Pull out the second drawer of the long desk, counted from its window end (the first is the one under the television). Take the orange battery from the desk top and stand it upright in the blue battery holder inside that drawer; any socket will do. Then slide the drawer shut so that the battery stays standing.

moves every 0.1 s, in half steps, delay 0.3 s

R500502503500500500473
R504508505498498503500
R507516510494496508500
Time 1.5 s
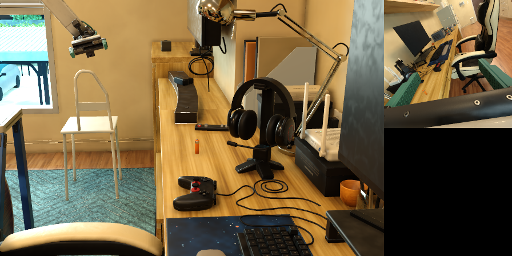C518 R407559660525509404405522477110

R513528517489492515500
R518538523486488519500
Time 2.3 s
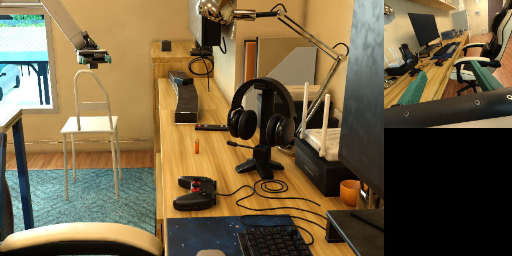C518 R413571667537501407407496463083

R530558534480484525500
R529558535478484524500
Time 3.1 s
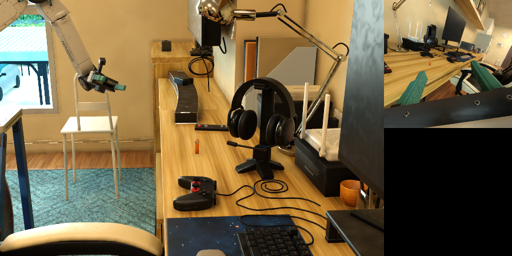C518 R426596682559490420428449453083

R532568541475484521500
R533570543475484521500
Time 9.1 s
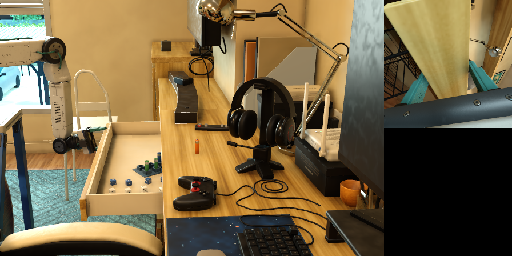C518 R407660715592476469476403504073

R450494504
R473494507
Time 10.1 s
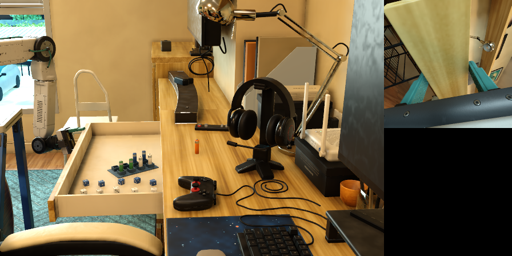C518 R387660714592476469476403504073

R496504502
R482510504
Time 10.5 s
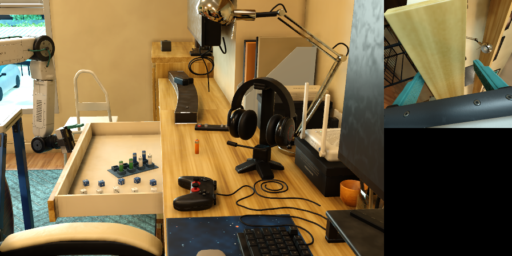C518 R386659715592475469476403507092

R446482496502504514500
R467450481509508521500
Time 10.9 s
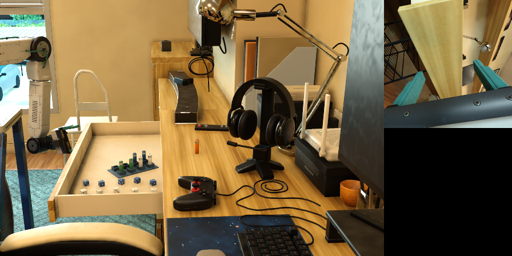C518 R379660715592476469478403508092

R504414461523514526500
R506422460525516523500
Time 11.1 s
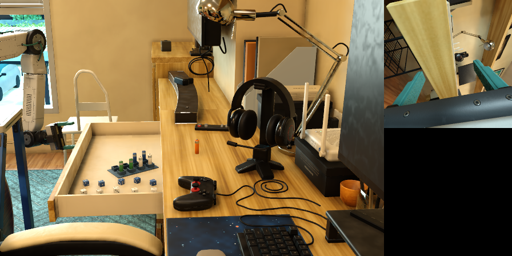C518 R375655713593485466486401505092

R512430459526516519500
R519440460528518515500
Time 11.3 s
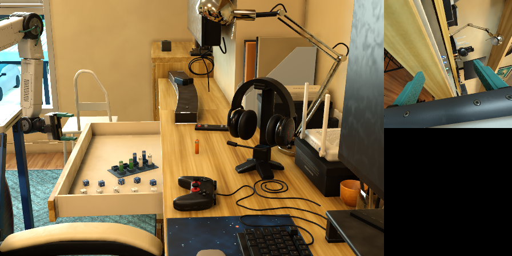C518 R375645709592497461496400500092

R525450459529520514500
R533462457527522510500
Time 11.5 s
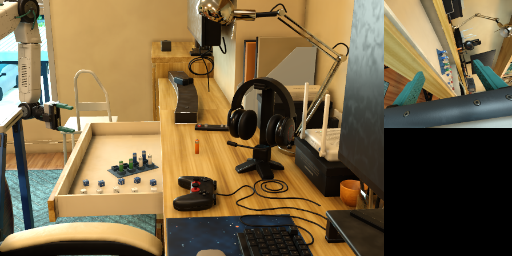C518 R376636704589509456505401490092

R543470454526524509500
R552480451527524507500
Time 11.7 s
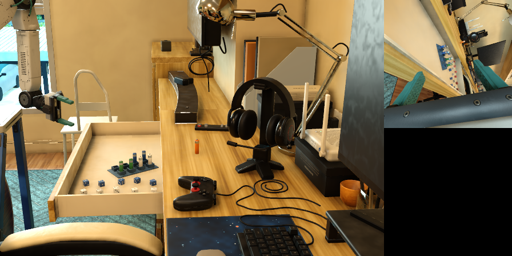C518 R378629700586520452510403478092

R558488451525526506500
R564496450525526503500
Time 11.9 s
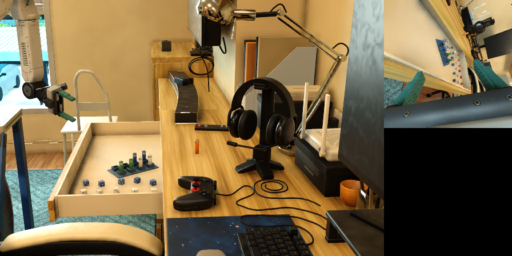C518 R381624695581529448512406467092

R570500447526526502500
R575500443524526500500
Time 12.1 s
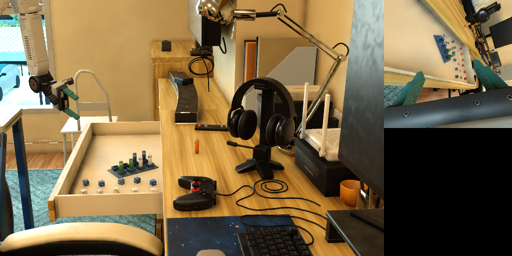C518 R387621689575537444511411456092

R578498443526526499500
R579498441527524497500
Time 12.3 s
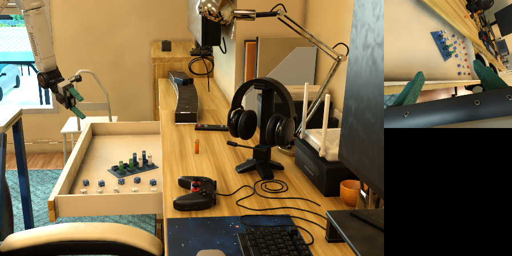C518 R394621683568543441508416447092

R582500441526522494500
R584500442526520494500
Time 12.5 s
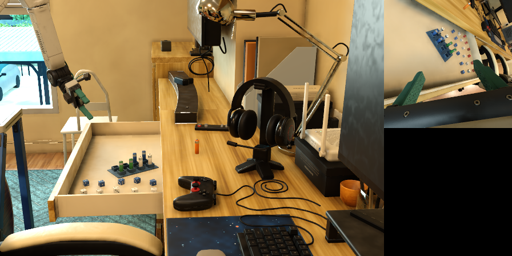C518 R402620677562549439502421438092

R585498440526518494500
R585496440525518493500
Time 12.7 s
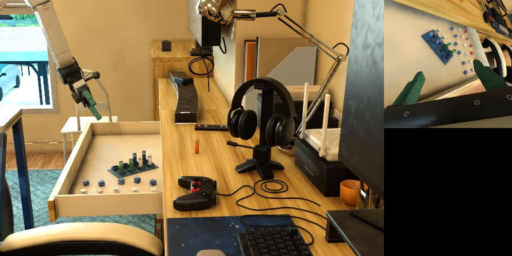C518 R411620670556555439495428431092

R585498443524516490500
R585498443523512489500
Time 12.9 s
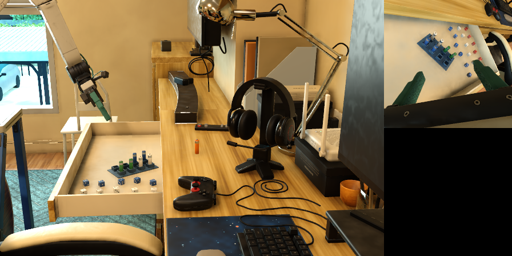C518 R420620663553560440487436424092

R587496442523512489500
R587496442523510489500
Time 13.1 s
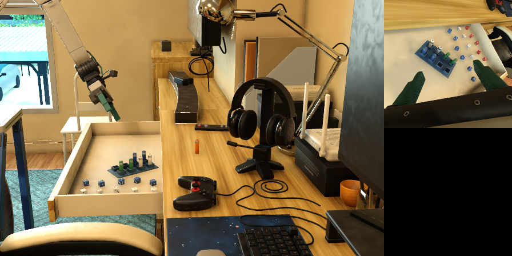C518 R429619656550565443480444420092

R585498443521508488500
R587500442519506487500
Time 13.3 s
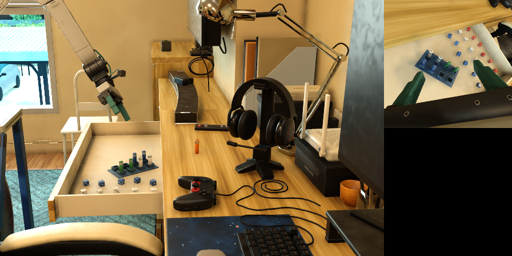C518 R439619649550568446474452416092

R587500442518506486468
R585502440518504486500
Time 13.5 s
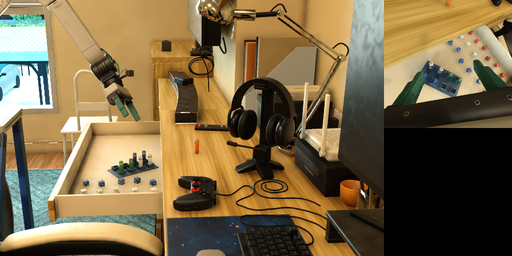C518 R449618643550570450469461413092

R585504440518504486500
R584506438518504486500
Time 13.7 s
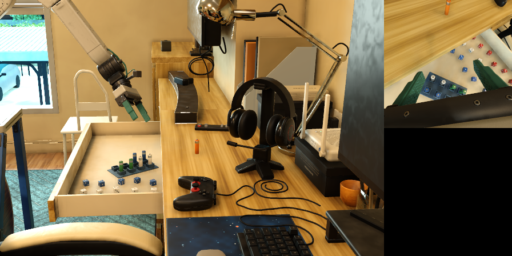C518 R458618636552572454464469412092

R583506439518502486500
R578506443515502486500
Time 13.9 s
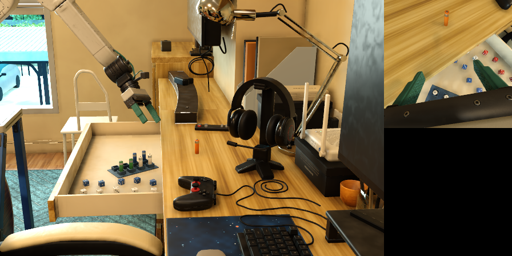C518 R468618629555572458461477411092

R569508449512500487500
R553508461508500489500
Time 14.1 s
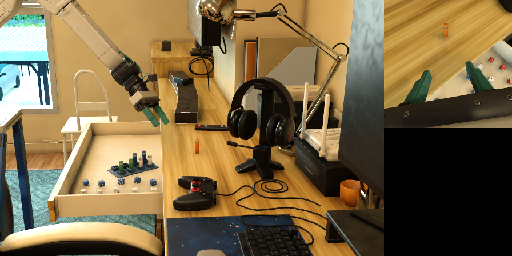C518 R477618622558572462459486410060

R535506476505500494500
R516504492502498497500
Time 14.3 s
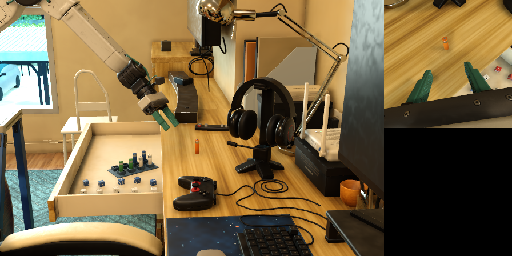C518 R486618615561571466457493410060

R504502498
hold
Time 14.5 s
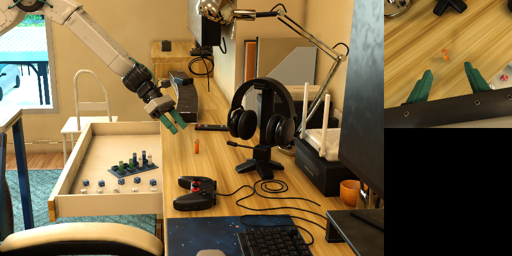C518 R492619609564569468457499410060

hold
hold
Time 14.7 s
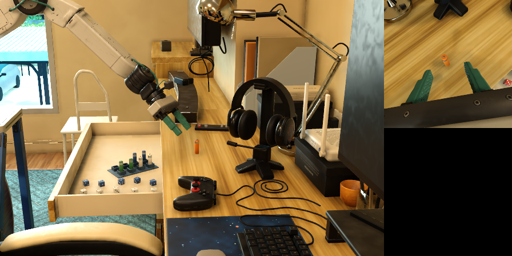C518 R494619608565569469457500410060

hold
hold
R495504504
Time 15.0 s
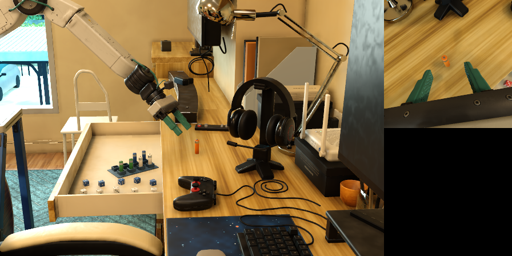C518 R494619608566569469458500409060

hold
hold
hold
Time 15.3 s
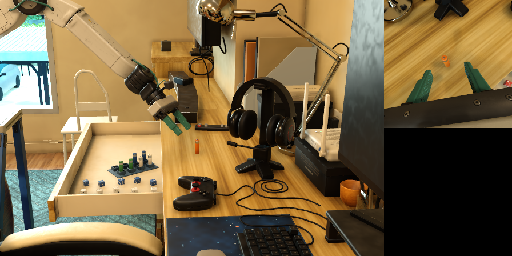C518 R494619608566569469458500409060

R510514500500502500482
R524526498
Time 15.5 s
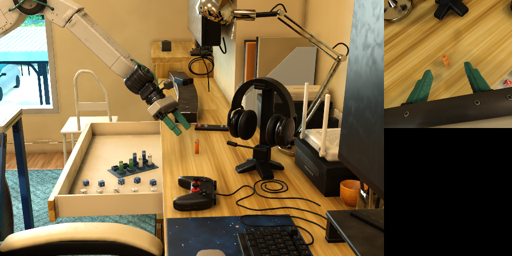C518 R494619608566569469458500409060

R531534498
R534532495
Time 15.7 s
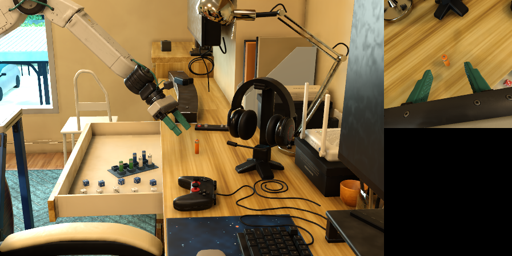C518 R494619608566569469457500410060

R530532492
R526530492
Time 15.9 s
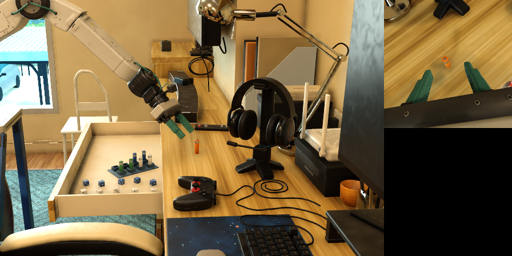C518 R498622608565569469457500410060

R520526492
R515520493
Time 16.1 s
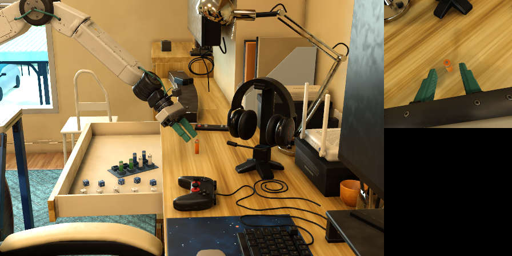C518 R501626607565569469457500410042

R508512496
R503508500
